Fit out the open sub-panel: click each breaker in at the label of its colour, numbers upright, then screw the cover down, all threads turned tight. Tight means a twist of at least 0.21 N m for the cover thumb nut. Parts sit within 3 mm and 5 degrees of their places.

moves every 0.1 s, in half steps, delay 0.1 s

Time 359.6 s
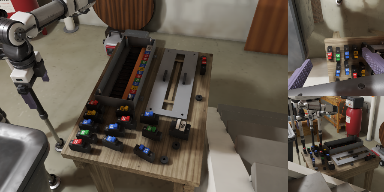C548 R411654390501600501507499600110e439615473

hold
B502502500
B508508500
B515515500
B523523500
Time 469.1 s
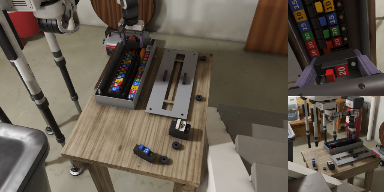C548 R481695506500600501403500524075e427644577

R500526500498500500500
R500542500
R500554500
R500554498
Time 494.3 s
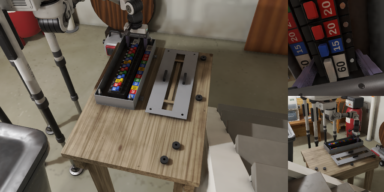C548 R484706521500600500403500524080e416654580

R526430467
R552450435500500500510
R569476411
R577492404500500500508
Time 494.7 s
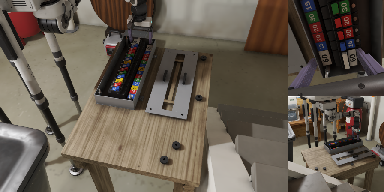C548 R492695512500600501403500524090e427648577

R578500402
R578500402500502498505
R578502402
R580502402498500498506
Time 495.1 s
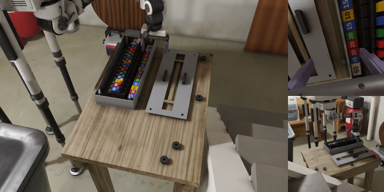C548 R509695490500600501403500525101e453644564

R580500402
R577502406500502498503
R563518425
R544536447
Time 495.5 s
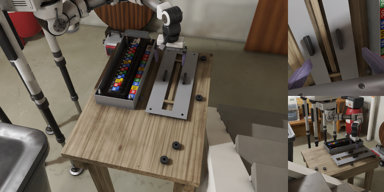C548 R525695469500600501403500525110e472643545

R525540475e519528472
R509532493
R500518500
hold
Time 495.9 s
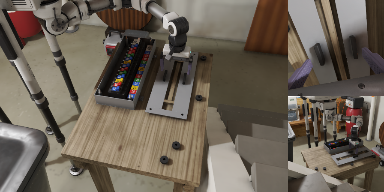C548 R530702464501600501403500525110e477647537

hold
hold
R502514502
R502528502
R500542502
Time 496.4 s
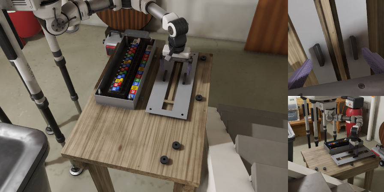C548 R530705464501600501403501525110e477649537

R500550502500500502485
R500538500
R500520500
hold
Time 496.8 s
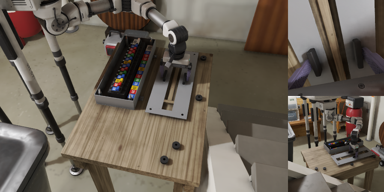C548 R530713465500600500403500525110e477653537

hold
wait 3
R500492500
R500480500
R500456500
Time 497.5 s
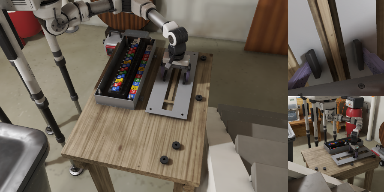C548 R530713465500600500403500526104e477652537

R500436500
R500416500
R496408500
R473422507
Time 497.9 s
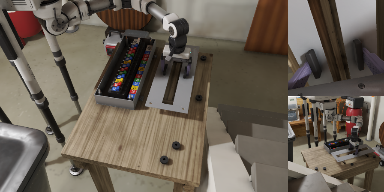C548 R530701465500600500403500525104e477647537

R444444516
R423470523
R408488528500498500500e460502554
R402498529e455508555
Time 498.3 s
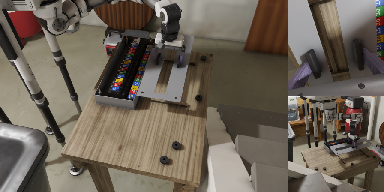C548 R519689468500600501403500525104e472640544

R402498529e454508553
R402498527
R402498527
R402498527
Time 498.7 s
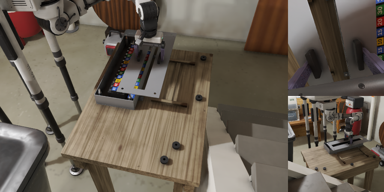C548 R496689475501600501403501524104e460642558

R406500527
R421504523
R440508517
R467514508
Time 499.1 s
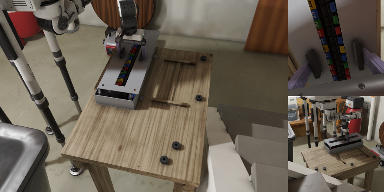C548 R477690480501600501403501524104e450643566

R490516503
R500510500
hold
hold
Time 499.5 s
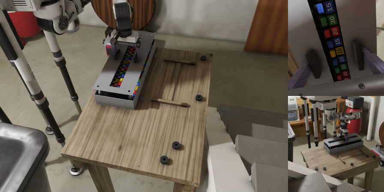C548 R475693481501600501403500525104e449644566

hold
R500500500
R500504500
R498506500
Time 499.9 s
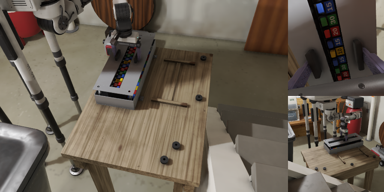C548 R475694481501600501403501524104e449645566

R498508502
R500508502
R500506500
R500506500
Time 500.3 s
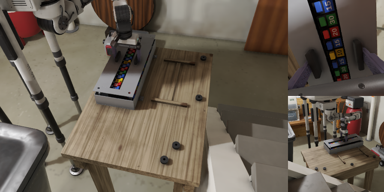C548 R475696481501600501403501525104e449646567

R500506500
R500506500
R500506500
R500506500
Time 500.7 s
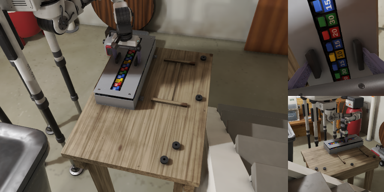C548 R475698481501600501403501525104e449647567

R500506500
R500508500
R500508500
R500506502
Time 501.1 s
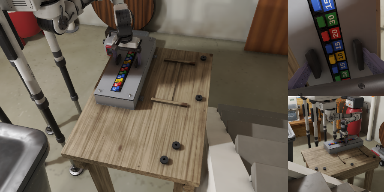C548 R475701481501600500403501525104e449648567

R498506502
R498504500
R500502500
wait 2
R500496500500500500500
hold
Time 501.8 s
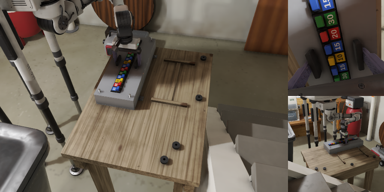C548 R475702481500600501403500525104e448649567

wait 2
R500500500500500500510
R500504500
R500506500
R500508498
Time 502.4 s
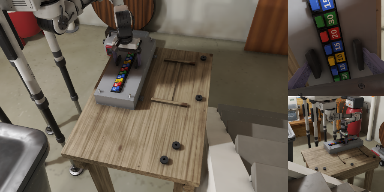C548 R475702481500600501403500525104e448649567

hold
hold
R500502500
R500490500
R500474500
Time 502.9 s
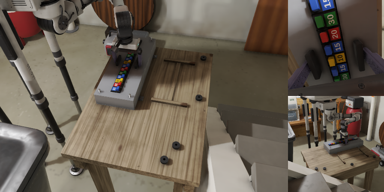C548 R475702481500600500403500525110e448648567

R500448500
R504430496500496500491
R539444476500472500500
R582472453500444500481
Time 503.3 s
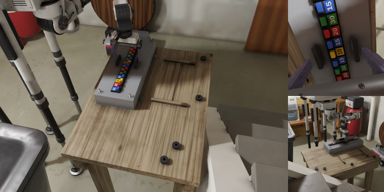C548 R475692481500600501403500523110e449643566

R606490440500428500500
R610498438500424498490
R608500438500424498500e569488425
R608500438500426498491
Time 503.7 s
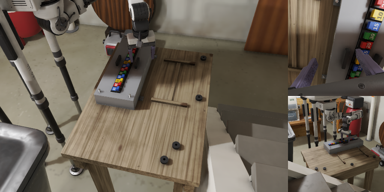C548 R495689469500600501403500475082e464636553

R610500438498426498500
R610500440498424498490
R610500440500424498500
R610502438500426498491
